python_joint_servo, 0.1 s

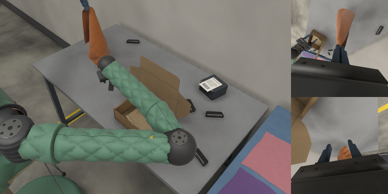R joints 94 55 -91 136 76 -62 18, 602 -89 192, 32 42 -85, -90 41 -14, 52. L joints 113 53 -88 106 116 -84 -11, 726 206 436, 11 -36 -93, 92 39 -4, 3. Torso joints 617. Base. Camera 25 -889 1052, 51 48 -72, 69 -72 1
right.servo_j([1.643, 0.959, -1.589, 2.374, 1.329, -1.081, 0.306])
right.gripper.move(0.052)
left.servo_j([1.980, 0.932, -1.537, 1.852, 2.019, -1.474, -0.184])
left.gripper.move(0.003)
torso.move(0.617)
base.move(0.000, 0.000, 0.000)

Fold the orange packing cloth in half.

right.servo_j([1.613, 0.910, -1.570, 2.383, 1.212, -1.039, 0.458])
left.servo_j([1.985, 0.931, -1.544, 1.840, 2.020, -1.483, -0.130])
left.gripper.move(0.006)
